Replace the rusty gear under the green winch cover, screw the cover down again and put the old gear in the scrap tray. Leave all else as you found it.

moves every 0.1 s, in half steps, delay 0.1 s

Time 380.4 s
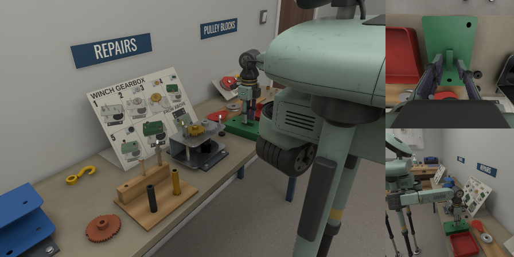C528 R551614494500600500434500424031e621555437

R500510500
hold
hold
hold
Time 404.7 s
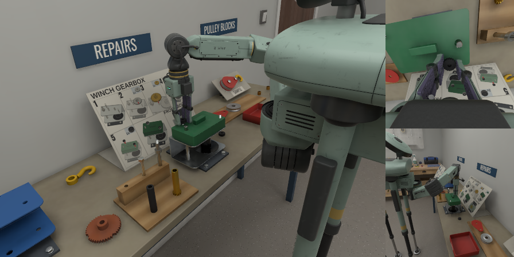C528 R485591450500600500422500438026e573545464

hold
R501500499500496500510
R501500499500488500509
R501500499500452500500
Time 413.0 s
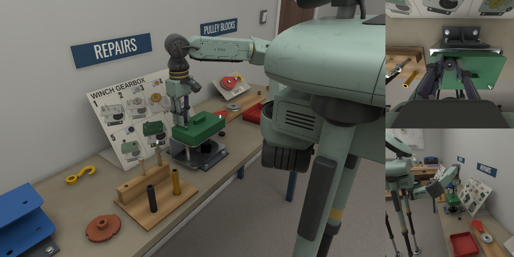C528 R485591450500600500574500568026e573547465

R500500497500610500500e499502501
R500500497500614500500e499498499
R499500499500614500500e499498499
R499500499500612500500e499500501
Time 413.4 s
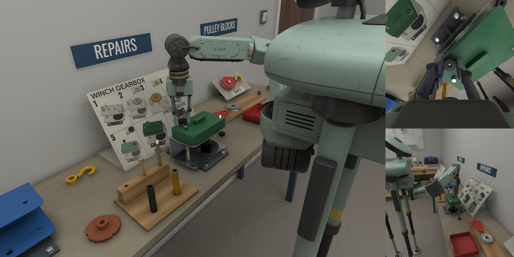C528 R485591450500600500600500494026e573546465

R499500499500612500500e497502503
R499500499500610500500e500504503
R500500497500610500500e503496497
R500500497500612500500e501498499
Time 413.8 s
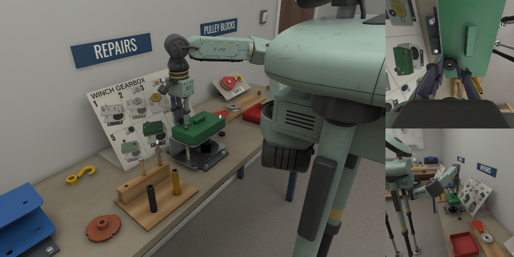C528 R485591450500600500565500424026e573546465

R501500499500612500500e497506503
R501500499500610500500e500500500
R501500499500610500500e500500500
R501500499500612500500e503494497
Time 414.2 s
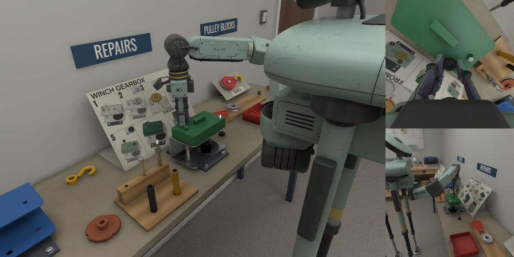C528 R485591450500600500490500400026e573546465

R501500499500612500500e501498499
R501500499500602500500e497510506
R501500499500566500500e495516509
R501500499500526500500
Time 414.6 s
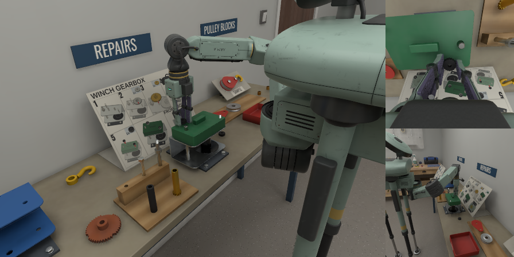C528 R485592450500600500425500434026e573546465

hold
hold
R500500500500500500500
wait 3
R501500499500496500510
R501500499500488500509
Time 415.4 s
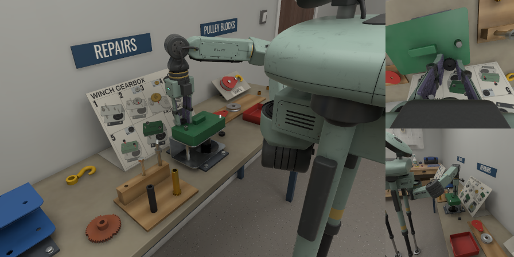C528 R485592450500600500421500439026e573547465

R501500499500452500500
R500498500500414500500
R500500500499392499500
R500500500499392499500e491522510
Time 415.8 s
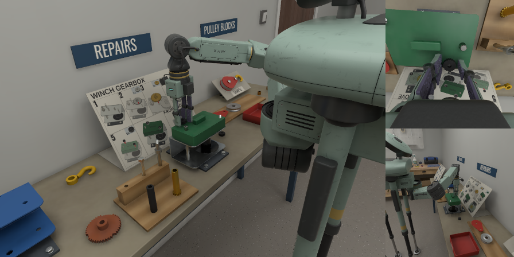C528 R485591450500600500437500422036e571552468

R500502500500388500500e497500500
R500500500500388500500e500498500
R500500500500390500500e501496499
R500500500500390500500e500500500
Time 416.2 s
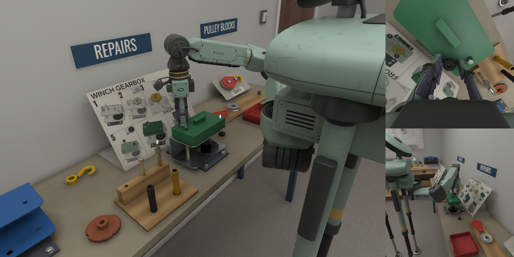C528 R485591450500600500522500402036e570555469

R500500500500390500500e500500500
R500500500500390500500e499498499
R500500500500390500500e499504501
R500500500500390500500e501498499
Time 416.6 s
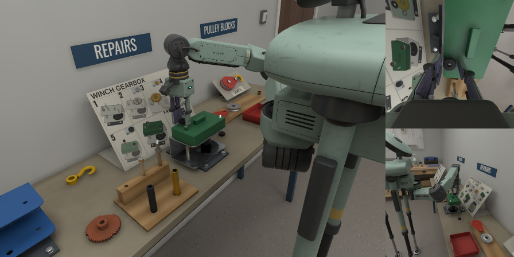C528 R485591450500600500585500447036e570555469

R500500500500390500500e500500500
R500500500500388500500e501498499
R500500500500388500500e501496499
R500500500500390500500e499502501
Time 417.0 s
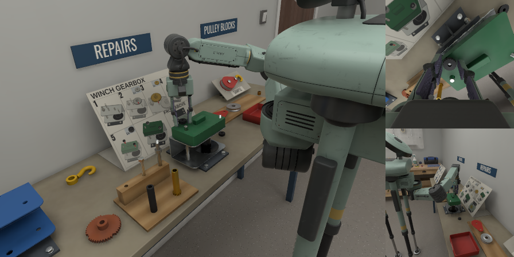C528 R485591450500600500597500525036e570555469

R500500500500390500500e500498500
R500500500500390500500e495508503
R500500500500390500500e499504501
R500500500500398500487e496510504
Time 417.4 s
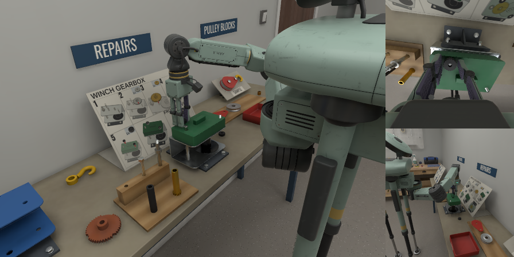C528 R485591450500600500550500587036e570555469

R500500500500432500500
R500500500500476500500
R499500499500536500500
R500500497500584500500e515456481
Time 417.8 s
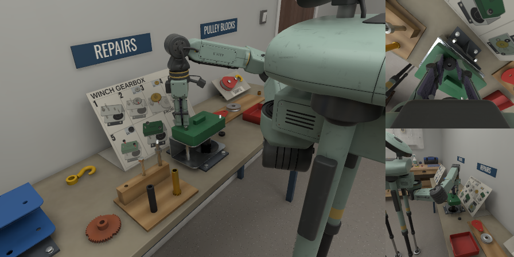C528 R485591450500600500504500600027e569557470

R499500499500610500500
R499500499500616500500
R499500499500614500500e509470484
R499500499500612500500e504484490
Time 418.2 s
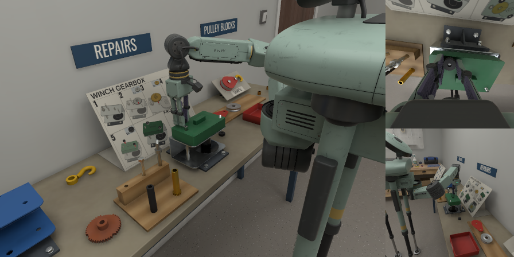C528 R485591450500600500566500575027e572548466

R499500499500610500500e501494496
R499500499500612500500e497504503
R499500499500610500500e499502501
R499500499500614500500e500498500
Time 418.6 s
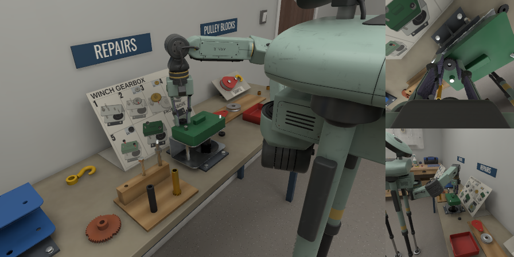C528 R485591450500600500600500505027e573546465

R500500500500614500500e500498500
R500500500500614500500e500500500
R500500500500610500500e499504501
R500500500500614500500e499504501
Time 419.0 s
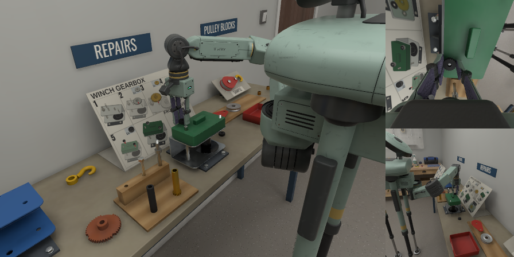C528 R485592450500600500572500431027e573546465

R501500499500610500500e501494496
R501500499501610499500e501496499
R501500499501612499500e497504503
R501500499500610500500e500498500
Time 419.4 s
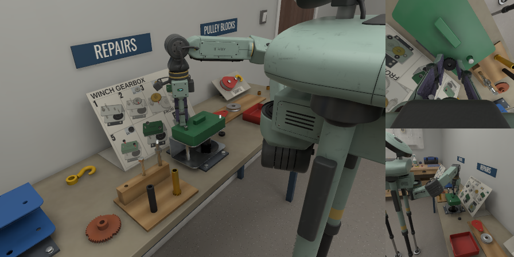C528 R485592450500600500499500400027e573546465

R501500499500610500500e500500500
R501500499500606500500e499502501
R501500499500568500500
R503500497500526500500
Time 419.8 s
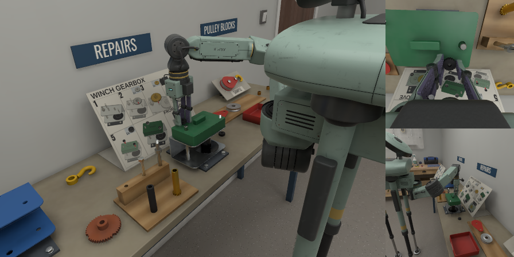C528 R485592450500600500429500430026e573546465

Re499504501
R503500497499500499500
hold
R500500500500500500500
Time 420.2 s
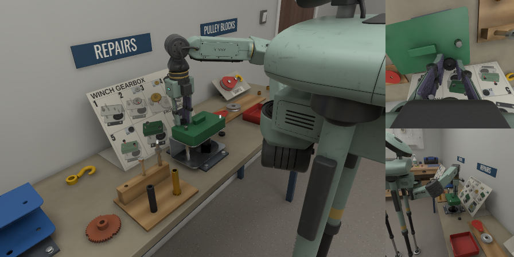C528 R485592450500600501421500439026e573546465

hold
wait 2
R501500499500496500510
R503500497499488499509
R503500497499454499500
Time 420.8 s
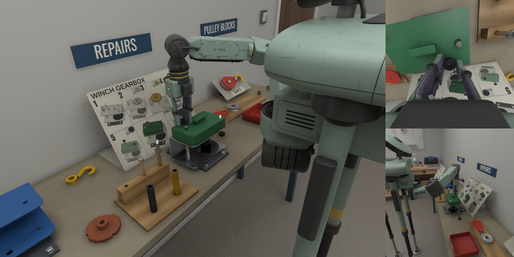C528 R485592450499600501421500438026e573546465

R503500497499416499500
R503500497500396500500
R501500499500392500500e492526512
R500500500500392500500e493510505
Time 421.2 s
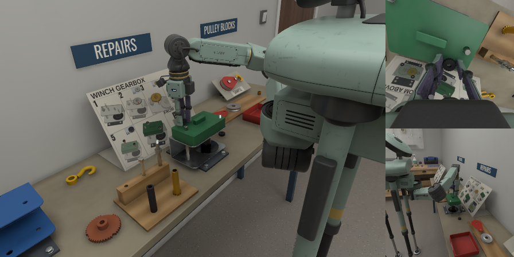C528 R485592450499600500469500405033e571553468

R500500500500392497500e497498500
R500500500499394499500e501496499
R500500500500394500500e500502500
R500500500500396500500e499504501
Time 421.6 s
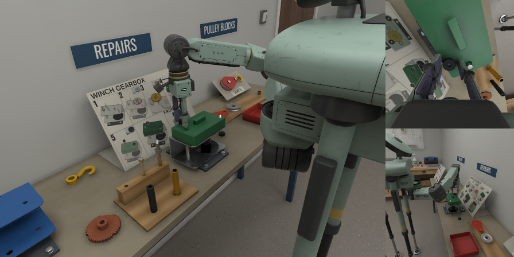C528 R485592450500600500545500410036e570554469

R500500500500394500500e497506503
R500500500500396500500e501496499
R500500500500400500482e499504501
R500500500500434500500
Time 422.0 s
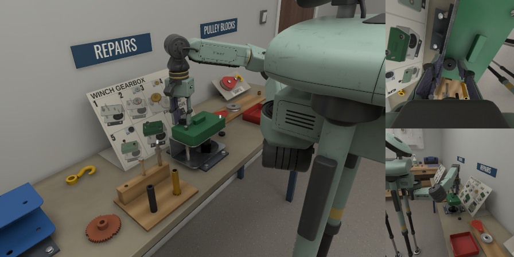C528 R485592450500600500594500465036e570555469

R500500500500470500500
hold
R500500500
hold
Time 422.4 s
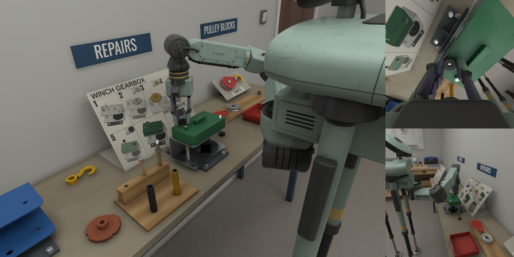C528 R485592450500600500599500487027e570556470

hold
hold
hold
R500500500500538500500
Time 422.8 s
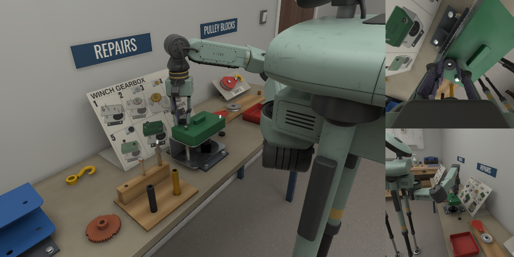C528 R485592450500600500599500487026e569556470

R500500500500576500500
R500500500500594500500
R500500500500592500500
R500500500500584500500
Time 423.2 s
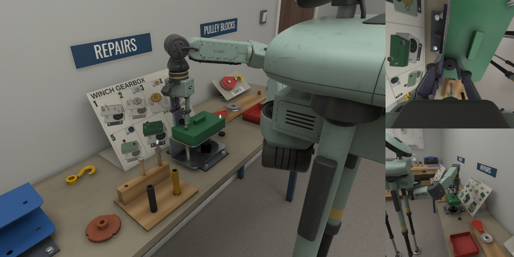C528 R485592450500600500585500447026e571551467

R501500499500572500500e505490494
R501500499500566500500
R501500499500564500500e500504503
R501500499500566500500e499508504
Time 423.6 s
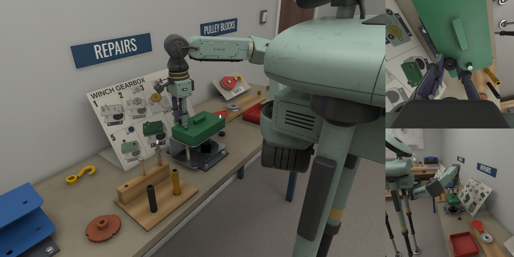C528 R485592450500600500544500410026e573546465

R501500499500564500500
R501500499500564500500e503496497
R501500499500566500500e501502501
R501500499500564500500e503498500
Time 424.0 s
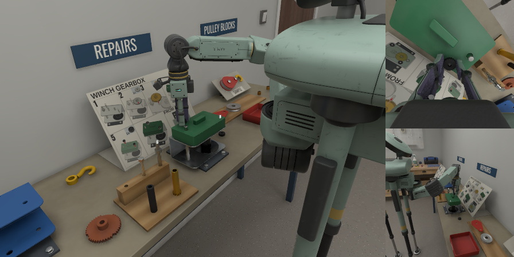C528 R485592450500600500492500400026e573546464

R503500497500566500500e500506503
R503500497500566500500
R503500497500562500500e500502500
R503500497500548500500e496512507
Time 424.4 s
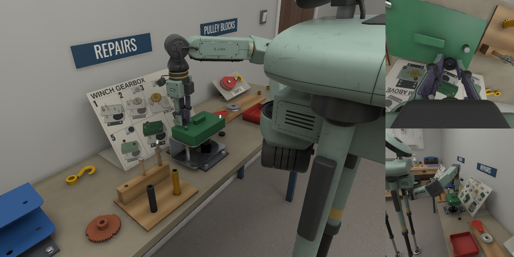C528 R485592450500600500448500415026e573546464

R503500497499532499500
R500500500500486500500e501492496
hold
hold
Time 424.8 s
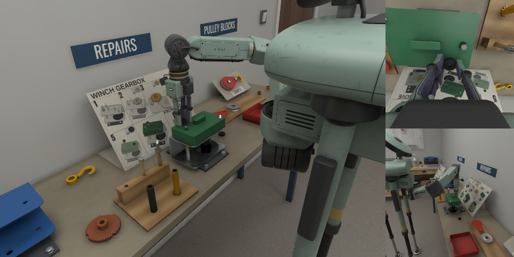C528 R485592450500600500437500422026e573546465

hold
hold
R500500500500498500512
hold
R500498500
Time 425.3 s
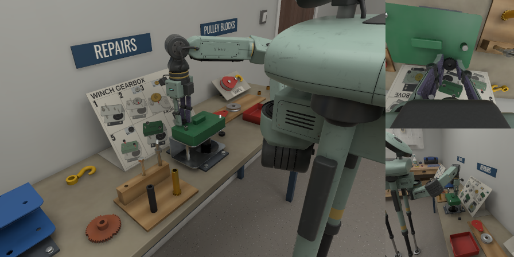C528 R485592450500600500442500419027e573546465

hold
hold
hold
R500486500500490500500
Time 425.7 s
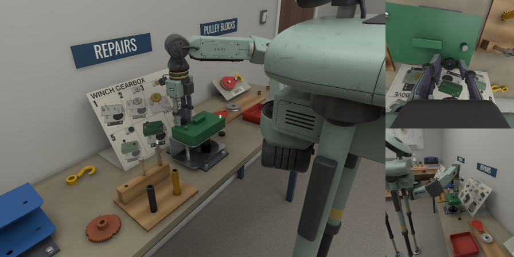C528 R485592450499600500442500418039e573546465

R501466501500472500500
R513454512500448500500
R528456528501426499500
R543468542501408499500e525534509
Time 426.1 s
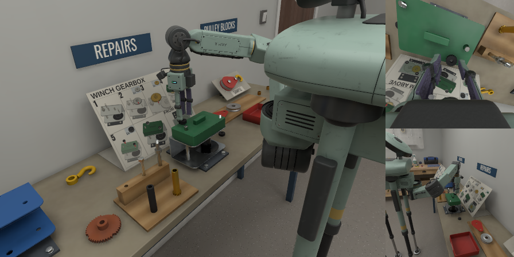C528 R486586451499600500459500409039e573547465

R548482546500400500500e539516495
R549492547501396499500e547504486
R548496546501394499500e546498482
R545498546501394499500e544496481
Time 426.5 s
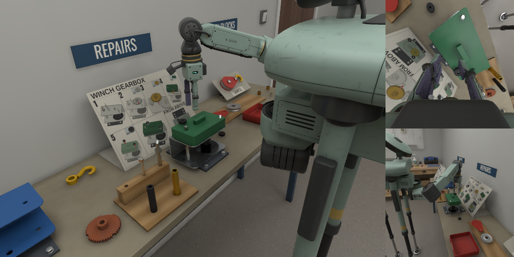C528 R495581460499600500527501404039e581551465

R544500544501394499500e543494479
R545500543501394499500e539500484
R545500543501396499500e539498481
R545502543501396499500e536498481
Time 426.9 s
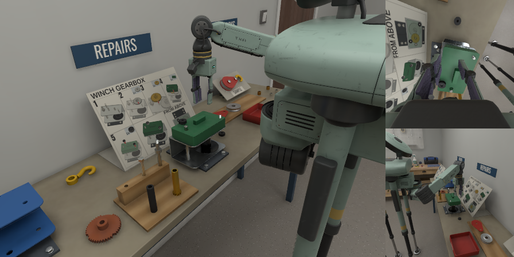C528 R505581469499600500586501449039e590551461

R546504544501396499500e534500480
R548514546501394499500e537504480
R548528546501396499500e534510483
R545550543501404499500e536520487
